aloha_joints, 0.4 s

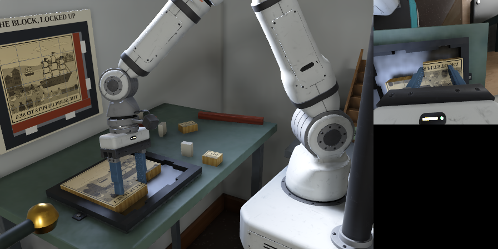R joints -42 20 116 17 48 -154, 358 337 40, -18 13 -97, -6 99 15, 62. Torso joints 359. Base. Camera -201 803 461, 60 -71 -37, -78 -63 -4
[-0.740, 0.341, 2.020, 0.297, 0.846, -2.685, 0.57, 0.359, 0.000, 0.000, 0.000]

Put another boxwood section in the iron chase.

[-0.736, 0.332, 2.021, 0.297, 0.853, -2.687, 0.56, 0.359, 0.000, 0.000, 0.000]
